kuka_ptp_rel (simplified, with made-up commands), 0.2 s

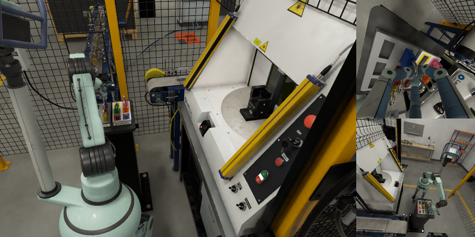R joints -35 38 72 -32 70 115, 520 248 84, 16 -39 -91, 36 -83 42, 0, tips 0 -7 143, 6 2 143, -5 2 143. Torso joints 235. Base. Camera -564 -414 929, 75 14 -64, 20 -98 2

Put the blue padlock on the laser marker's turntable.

PTP_REL {A1 0.01, A2 -0.09, A3 -0.08, A4 0.03, A5 0.14, A6 -0.10}
SET_thumb({thumb_x 0.0, thumb_y -4.4, thumb_z 2.0})
SET_index({index_x 3.6, index_y 1.4, index_z 3.1})
SET_middle({middle_x -2.5, middle_y 1.6, middle_z 3.0})
